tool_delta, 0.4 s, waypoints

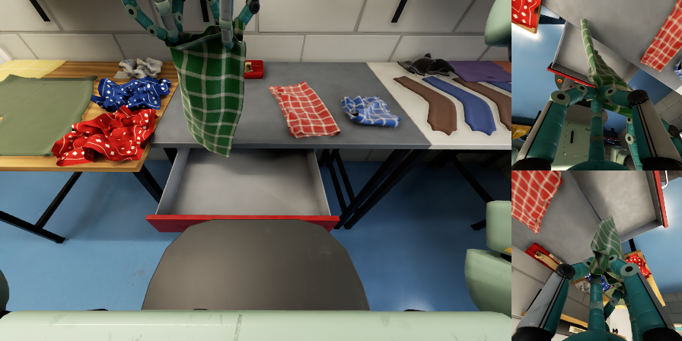R -44 113 390, -13 96 25, -90 -1 -43, 0, tips 0 -5 148, 9 6 149, -6 2 149. L -147 113 390, 18 98 -1, 50 -8 86, 3, tips 0 12 144, 7 -3 143, -8 -5 143. Base. Head 0 52. Camera 1202, 0 79 62, 100 0 0

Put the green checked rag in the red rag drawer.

R500500500500500500548t500530478i460476463m537480464 L500500500500500500517t500477485i473514478m527516477
